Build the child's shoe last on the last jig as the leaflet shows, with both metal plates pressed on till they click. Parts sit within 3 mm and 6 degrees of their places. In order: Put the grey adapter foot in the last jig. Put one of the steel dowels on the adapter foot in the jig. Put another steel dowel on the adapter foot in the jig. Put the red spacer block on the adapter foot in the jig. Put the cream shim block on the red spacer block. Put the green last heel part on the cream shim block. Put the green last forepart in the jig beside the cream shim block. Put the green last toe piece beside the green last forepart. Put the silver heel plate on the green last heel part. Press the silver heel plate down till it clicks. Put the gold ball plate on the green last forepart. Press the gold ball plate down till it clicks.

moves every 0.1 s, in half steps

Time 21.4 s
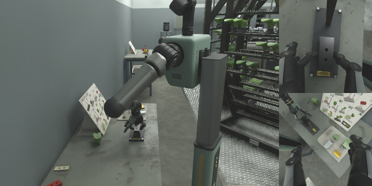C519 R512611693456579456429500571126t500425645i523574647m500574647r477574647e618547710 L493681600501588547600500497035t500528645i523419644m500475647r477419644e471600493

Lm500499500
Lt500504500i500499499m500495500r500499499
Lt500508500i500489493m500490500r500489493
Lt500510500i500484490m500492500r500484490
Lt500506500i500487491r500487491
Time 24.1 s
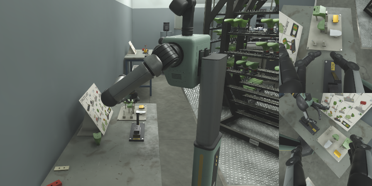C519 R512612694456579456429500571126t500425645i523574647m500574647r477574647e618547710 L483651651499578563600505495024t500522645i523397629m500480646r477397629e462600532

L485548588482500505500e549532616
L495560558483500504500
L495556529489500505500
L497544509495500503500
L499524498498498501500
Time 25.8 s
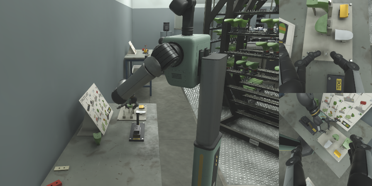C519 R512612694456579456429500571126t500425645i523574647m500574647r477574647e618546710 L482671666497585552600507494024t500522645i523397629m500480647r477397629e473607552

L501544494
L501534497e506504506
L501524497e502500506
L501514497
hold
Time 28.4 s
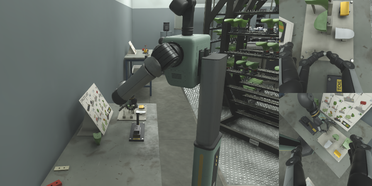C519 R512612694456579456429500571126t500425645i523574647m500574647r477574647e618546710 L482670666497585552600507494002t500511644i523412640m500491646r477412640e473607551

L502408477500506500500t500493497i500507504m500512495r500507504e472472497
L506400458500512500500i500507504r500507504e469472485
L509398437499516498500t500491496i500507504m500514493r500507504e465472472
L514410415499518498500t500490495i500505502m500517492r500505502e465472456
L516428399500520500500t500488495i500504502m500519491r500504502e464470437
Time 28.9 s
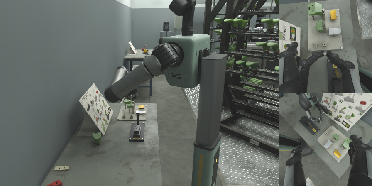C519 R512612694456579456429500571126t500425645i523574647m500574647r477574647e618547710 L484645650503585553598508482002t500511644i523421645m500491646r477421645e464600543

L518446388499522498500t500487494m500521490e457456418
L520464380499524498500t500485493m500523488e454442403
L519488375499524498500e472456390
L519506375499524498500e497478381
L522528379499524498500e516490378
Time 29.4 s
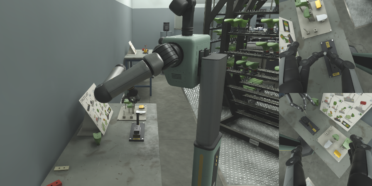C519 R512611694456579456429500571126t500425645i523574647m500574647r477574647e619547710 L489640617514585551592509461001t500511644i523422645m500492646r477422645e456590515

L522548386499524498500e533502381
L517570405499520498500
L513584425499516498500
L509582451499512498500
L503574472500508500500t500488494m500519490
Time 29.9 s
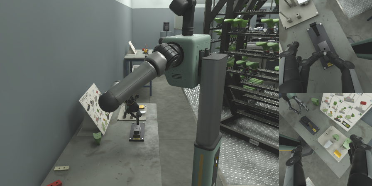C519 R512611693456579457429500571126t500425645i523574647m500574647r477574647e618547710 L493660597522585547585507447001t500511644i523422645m500492646r477422645e466592490

L502554489t500489495m500517492
L501534494500502500500t500494498i500501500m500510496r500501500
L501516497
hold
Lt500493497i500499500r500499500
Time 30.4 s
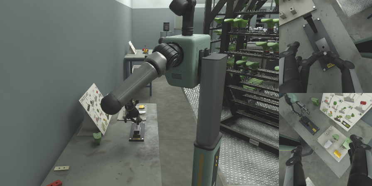C519 R512611694456579456429500571126t500425645i523574647m500574647r477574647e618547710 L493667596523585547584507446003t500512645i523423645m500491646r477423645e468594489

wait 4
L502498499
hold
L502500499
hold
hold
L501500497
L501502494503500501500
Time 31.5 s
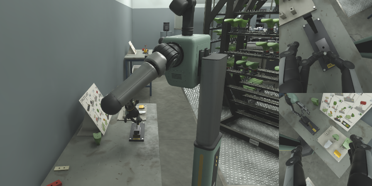C519 R512611694456579456429500571126t500425645i523574647m500574647r477574647e618547710 L493667597523585547584507446003t500511645i523422646m500491646r477422646e468594489

L501504494504500500500
L501504494
L501504497
L501504497
L502502499
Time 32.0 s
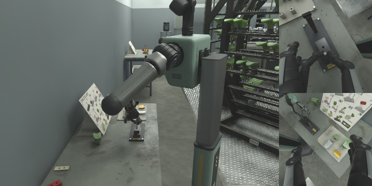C519 R512611694456579456429500571126t500425645i523574647m500574647r477574647e618547710 L493669596523584548584508446003t500511645i523422646m500491646r477422646e469594488

L502502499
L501504497
L501504497
L502502499
L502502499
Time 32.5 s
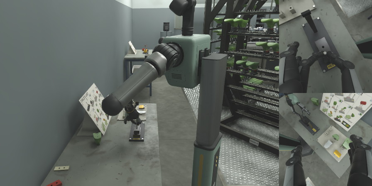C519 R512611693456579456429500571126t500425645i523574647m500574647r477574647e618547710 L493670596523585548584508446003t500511645i523422646m500491646r477422646e470595488

L501504497
L501504497
L502506499
L502508499
L501508497
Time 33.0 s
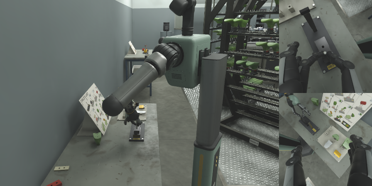C519 R512611694456579456429500571126t500425645i523574647m500574647r477574647e618547710 L492672596523584548584508446003t500511645i523422646m500491646r477422646e470596488

L502508496
L503510498
L502510499
L501508497
L501508497
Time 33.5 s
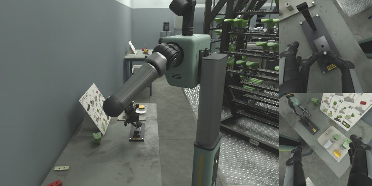C519 R512611693456579456429500571126t500425645i523574647m500574647r477574647e618547710 L493675596523584548584508446002t500511645i523422646m500491646r477422646e471597488

L502508499
hold
Lt500491496m500512494
L502498499t500489495m500516492
hold
hold
Lm500516493
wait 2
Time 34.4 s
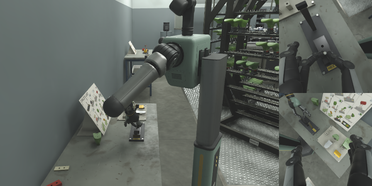C519 R512611693456579456429500571126t500425645i523574647m500574647r477574647e618547710 L493675596523584548584508446004t500512645i523422646m500490647r477422646e471597488

Lt500494497m500509496
Lt500499500m500501500
Lt500501500m500499500
hold
Lt500501500m500499500
Lt500501500
L501498497t500505500m500496500
L501496497t500510500i500488493m500491500r500488493
L501484497t500510500i500483490r500483490
L500470500t500506500i500481488r500481488
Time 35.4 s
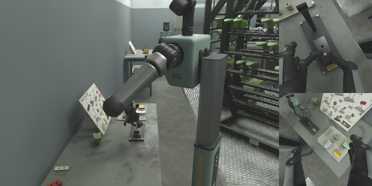C519 R512611694456579456429500571126t500425645i523574647m500574647r477574647e618547710 L493673596523584548584508446019t500520645i523414641m500483647r477414641e471596488

L498444504i500485490r500485490
L495426515i500490493r500490493
L482428552
L468446590i500498498r500498498
L455464615i500498498r500498498
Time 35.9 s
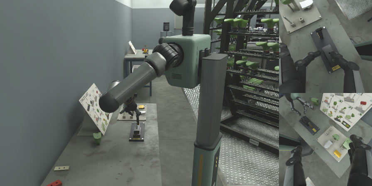C519 R512611693456579457429500571126t500425645i523574647m500574647r477574647e618547710 L490658604523584549584508446024t500522645i523399631m500480647r477399631e464595499

L455480622
L457492621e477502627
L457500618
L456508619i500497497r500497497
L456516616
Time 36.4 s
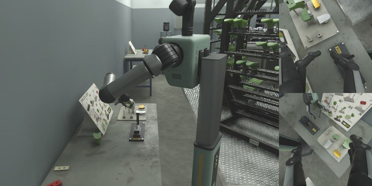C519 R512612694456579456429500571126t500425645i523574647m500574647r477574647e619547710 L477655638524585548584507446024t500522645i523399631m500480647r477400631e459596533

L457530611499498503500
L459542603
L469560577
L479572549
L490570518
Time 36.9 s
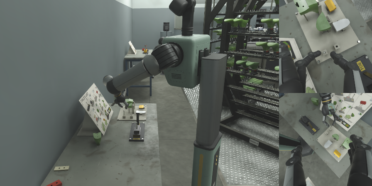C519 R512612694456579456429500571126t500425645i523574647m500574647r477574647e619547710 L467669667524585547584507446024t500522645i523400631m500480647r477400631e466594561

L497560499
L500546493501500502500
L501528494
L501514497
hold
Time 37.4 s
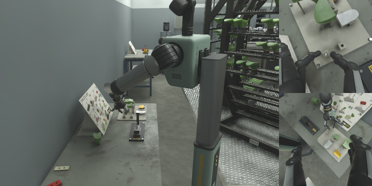C519 R512611694456579457429500571126t500425645i523574647m500574647r477574647e619547710 L466680667523585547584508446024t500522645i523400631m500480647r477400631e470597564

hold
hold
hold
hold
L501498494
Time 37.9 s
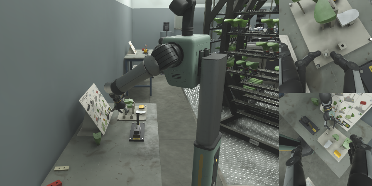C519 R512611694456579456429500571126t500425645i523574647m500574647r477574647e619547710 L466680667523585547584508446024t500522645i523400631m500480647r477400631e470597564

hold
hold
L502496496
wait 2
L502500496t500496500i500498498m500504500r500498498
Lt500495500m500505500
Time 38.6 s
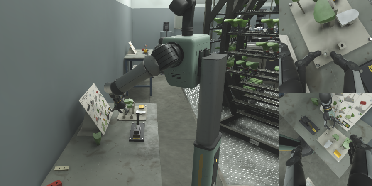C519 R512612694456579456429500571126t500425645i523574647m500574647r477574647e619547710 L466680667523585547584508446024t500522645i523400631m500480647r477400631e470597564

Lt500495500m500505500
L501498497t500495500m500505500
Lt500495500m500505500
Lt500495500m500505500
Lt500495500m500506500
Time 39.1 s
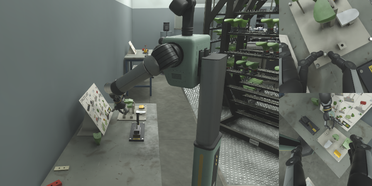C519 R512612694456579456429500571126t500425645i523574647m500574647r477574647e619547710 L466681667523585547584508446010t500515645i523401632m500487647r477401632e470597564

Lt500495500m500506500
Lt500497500m500503500
Lt500495497i500498498m500509495r500498498
Lt500489494i500501501m500518490r500501501
Lt500485492i500504503m500524486r500504503
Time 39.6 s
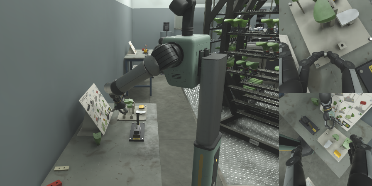C519 R512612694456579456429500571126t500425645i523574647m500574647r477574647e619547710 L466681667523585547584508446003t500512645i523401633m500491646r477401633e470597564

L502496496i500506505m500522488r500506505
L502486496t500485493i500507505r500507505e495488503
L501474497i500507505r500507505
L501456494
L505440490i500505503r500505503
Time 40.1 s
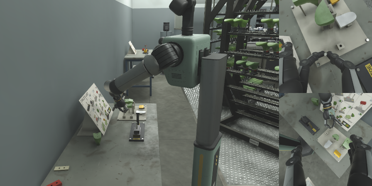C519 R512612694456579456429500571126t500425645i523574647m500574647r477574647e619546710 L467675667523585547584508446002t500511644i523410639m500492646r477410639e468595562

L513428468
L524426442i500504502r500504502
L536436412i500504502r500504502
L545450392e476508396
L549466385i500504502r500504502e484506394
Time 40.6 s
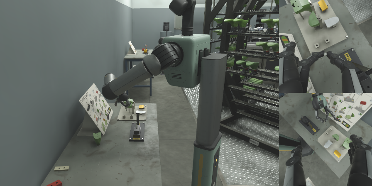C519 R512612694456579456429500571126t500425645i523574647m500574647r477574647e619547710 L472659652522585548584508446002t500511644i523415642m500492646r477415642e460596540

L552478381e494506392
L552490381i500504502r500504502e503506391
L550500379e511502388
L550512382e518498391
L548524390
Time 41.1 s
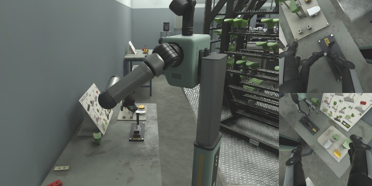C519 R512611694456579456429500571126t500425645i523574647m500574647r477574647e619547710 L486656620522585548584509446002t500511644i523420644m500492646r477420644e462597509

L538536411
L526542438
L514540467
L506532487499500498500
L501518497
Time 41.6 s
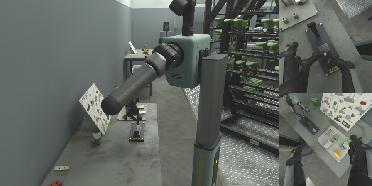C519 R512611693456579456429500571126t500425645i523574647m500574647r477574647e618547710 L493667603523585547584508446002t500511644i523420645m500492646r477420645e468598494

L502504499
hold
hold
hold
L501500497
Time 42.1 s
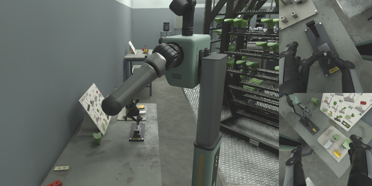C519 R512611693456579456429500571126t500425645i523574647m500574647r477574647e618547710 L493667603523585547584507446002t500511644i523420645m500492646r477420645e468598494

L499502498503500501500
L501506497
L501508497
L501508497
hold
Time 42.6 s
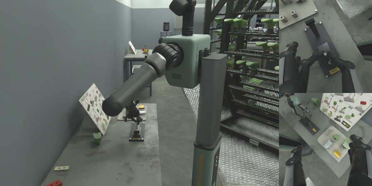C519 R512611694456579456429500571126t500425645i523574647m500574647r477574647e618547710 L493669603523585548584508446002t500511644i523420645m500492646r477420645e469598493

L502502499
L502504499
L501504497
L501504497
L501506497
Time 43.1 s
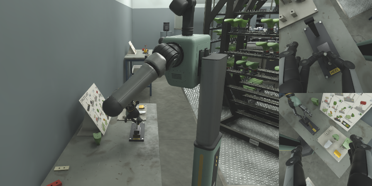C519 R512611694456579456429500571126t500425645i523574647m500574647r477574647e618547710 L493671603523585548584508446002t500511644i523420645m500492646r477420645e469599494

L502508496
L501510497
L501510497
L501508497
L501508497
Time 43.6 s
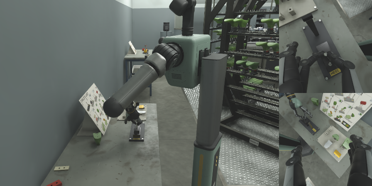C519 R512611694456579456429500571126t500425645i523574647m500574647r477574647e618547710 L493673603523585548584508446002t500511644i523420645m500492646r477420645e470600493

L503508498
L502508499
L501506497
hold
hold
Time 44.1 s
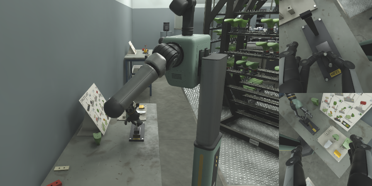C519 R512611694456579456429500571126t500425645i523574647m500574647r477574647e618547710 L493675603523584548584508446002t500511644i523420645m500492646r477420645e471601494

Lt500487495i500501500m500519491r500501500
L501500497t500495498m500508497
Lt500501500i500499500m500500501r500499500
Li500499500m500499500r500499500
Lt500501500
Lt500501500m500500499
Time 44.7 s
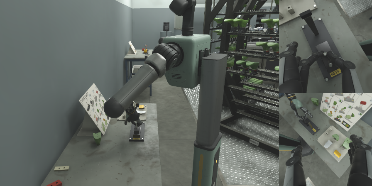C519 R512612694456579456429500571126t500425645i523574647m500574647r477574647e618547710 L493675603523585548584508446006t500513645i523420645m500489647r477420645e471601494

Lt500502500m500499499
L502496499t500507500i500495497m500493500r500495497
L501482497t500511500i500488493m500488500r500488493
L501464497t500513500i500483489m500487500r500483489
L498450497500506500500t500513500i500485489m500488500r500484489
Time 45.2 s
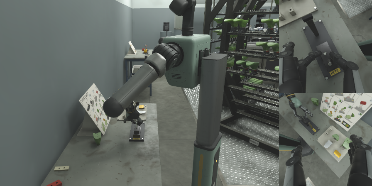C519 R512611694456579456429500571126t500425645i523574647m500574647r477574647e618547710 L493671602523585548584508446024t500522645i523410639m500480646r477410639e470599493

L495446492500516500500t500513500i500489491m500488500r500489491
L482462476500532500500t500510500i500493494m500490500r500493494
L468482461499546498500t500506500
L455492448499554498500m500497500r500497498
L449494440499556498500i500498499e471462514
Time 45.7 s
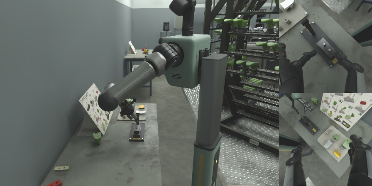C519 R512612694456579456429500571126t500425645i523574647m500574647r477574647e618547710 L487663595537585538562508422049t500534645i523399630m500467646r477398629e463591494

L448494434499556498500e465454520
L447496432499556498500e460444526
L443498430499556498500e458438534
L442500428497556499500e460436540
L443500427498556501500e463438546
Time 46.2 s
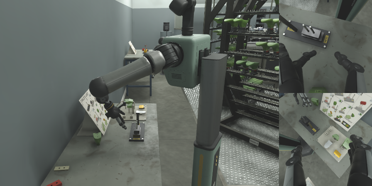C519 R512611693456579457429500571126t500425645i523574647m500574647r477574647e618547710 L472663576552585512513507401049t500534645i523397629m500467646r477397629e453576500

L442500425498556501500e468442549
L442500425498556501500e471440555
L441502424498556501500e475440557
L441502424498556501500e480444558
L440502422497556502500e484444560
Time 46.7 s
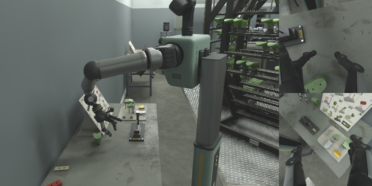C519 R512611693456579456429500571126t500425645i523574647m500574647r477574647e619547710 L455663554551585484461506408049t500534645i523397629m500467646r477397629e447559513

L440504422498556504500e487454554
L440504422499558503500
L442506421498558501500
L442508418498556501500
L445508422499556503500
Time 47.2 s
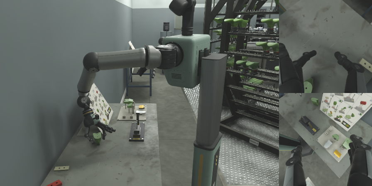C519 R512611694456579456429500571126t500425645i523574647m500574647r477574647e619547710 L437664533534585460420505440049t500534645i523397629m500467646r477397629e445551520

L445508422499556503500
L446508420499556503500
L446508423499556503500e505506463
L446510423501556502500e509512447
L447512422501556502500e512516437
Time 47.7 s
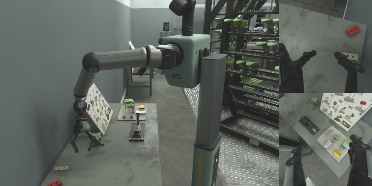C519 R512612694456579456429500571126t500425645i523574647m500574647r477574647e619547710 L421667511508585449401503489049t500534645i523397629m500467646r477397629e446551511

L447514422499558503500e521518422
L451514424500556504500e527520416
L452516426502556503500e533520412
L452518429501556502500e541522409
L456520436501554502500e544520417
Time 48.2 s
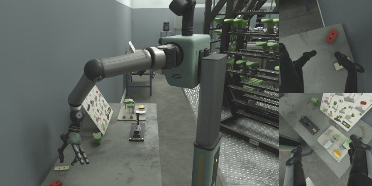C519 R512611693456579456429500571126t500425645i523574647m500574647r477574647e619547710 L406672491480586452409502542049t500534645i523397629m500467646r477397629e454556488

L461522440502552503500e545514426
L471522455502546503500e540512441
L481520467502538503500e533510455
L488518482503528501500
L495512492503520501500
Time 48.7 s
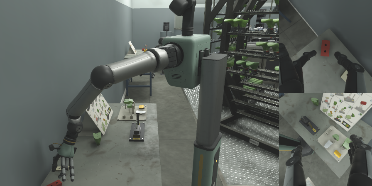C519 R512611693456579457429500571126t500425645i523574647m500574647r477574647e618547710 L397678480463586464432501573049t500534645i523397629m500467646r477397629e463559474

L501506497501510502500
hold
hold
hold
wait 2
L502500503
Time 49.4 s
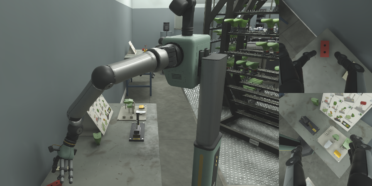C519 R511611693456579457429500571126t500425645i523574647m500574647r477574647e618547710 L397679480461586466435500576049t500534645i523397629m500467646r477397629e464559473

hold
hold
hold
L496502491500498500500
L489510483500496500500
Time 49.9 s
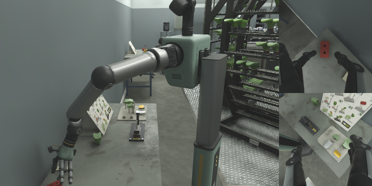C519 R512611693456579457429500571126t500425645i523574647m500574647r477574647e618547710 L396680479462586466434501575049t500534645i523397629m500467646r477397629e464559473

L489524483500494500500
L490538485501494502500
L496540491e491534523
L501534497e495530518
L503522498e494520516
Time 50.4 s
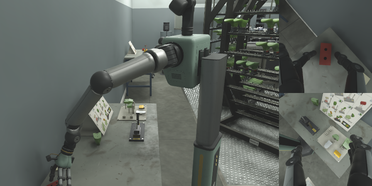C519 R511611693456579457429500571126t500425645i523574647m500574647r477574647e618546710 L394689477462586465432500573049t500534645i523397629m500467646r477397629e461566479

L502512499e497512509
hold
L503500501
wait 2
L503500501t500497500m500503500
L503502501t500493500m500507500
